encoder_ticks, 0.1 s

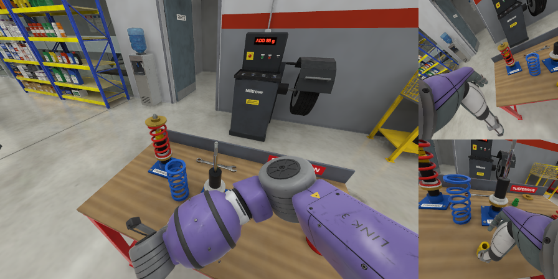R joints 98 -2 -115 102 -147 100 -13, 418 101 88, 28 30 -91, 73 -69 0, 35, tips 15 12 124, 15 81 125, 6 44 74, -10 40 66. L joints -20 76 88 123 91 -94 18, 348 425 425, 0 0 -100, -100 0 0, 96, tips 15 12 123, 21 -106 124, 4 -106 125, -13 -107 122. Torso joints 426. Base. Head 0 36. Camera 176 0 604, 81 0 -58, 0 -100 0
3169,2021,739,3214,373,3182,1898,35,15,12,124,15,81,125,6,44,74,-10,40,66,1818,2908,3044,3442,3080,978,2254,96,15,12,123,21,-106,124,4,-106,125,-13,-107,122,426,0,0,2048,2048,2453

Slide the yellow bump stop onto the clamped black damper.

3158,2023,741,3209,362,3182,1894,35,15,12,124,15,81,125,6,43,74,-10,40,67,1818,2908,3044,3443,3079,978,2255,96,15,12,123,21,-106,124,4,-106,125,-13,-107,122,426,0,0,2048,2049,2453
